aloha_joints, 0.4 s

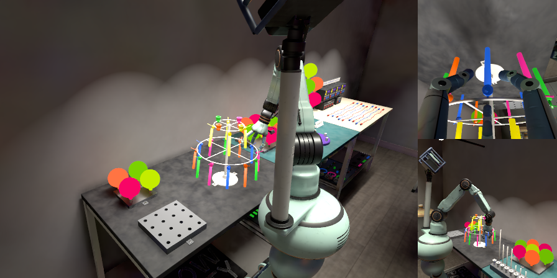R joints 44 31 111 33 49 161, 358 -232 940, 13 36 -92, -65 73 19, 71, tips 0 -36 151, 27 16 149, -55 32 147. Torso joints 305. Base. Camera -385 866 1579, 63 -65 -42, -70 -71 4
[0.763, 0.539, 1.943, 0.579, 0.848, 2.806, 0.50, 0.000, -0.036, 0.151, 0.027, 0.016, 0.149, -0.055, 0.032, 0.147, 0.305, 0.000, 0.000, 0.000]

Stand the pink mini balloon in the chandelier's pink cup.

[0.765, 0.514, 1.942, 0.566, 0.870, 2.823, 0.67, 0.000, -0.058, 0.148, 0.043, 0.025, 0.149, -0.055, 0.032, 0.147, 0.305, 0.000, 0.000, 0.000]
